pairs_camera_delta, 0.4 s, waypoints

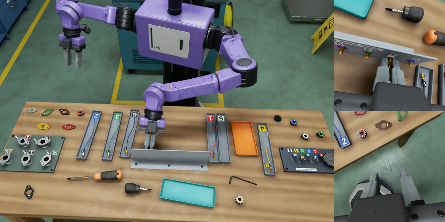R -400 -202 1186, -13 86 50, -94 -27 22, 38. L -70 145 1050, -14 97 18, -99 -13 -8, 8. Base. Camera 950, 0 -63 -78

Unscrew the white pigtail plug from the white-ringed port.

R: position x=-1 y=+2 z=+0 rotation rx=+0.3 ry=+0.0 rz=+1.0 | L: position x=+1 y=-1 z=+1 rotation rx=+2.7 ry=-38.4 rz=+30.4 grip=-8 | base forward=+0 left=+0 turn_left=-0.1
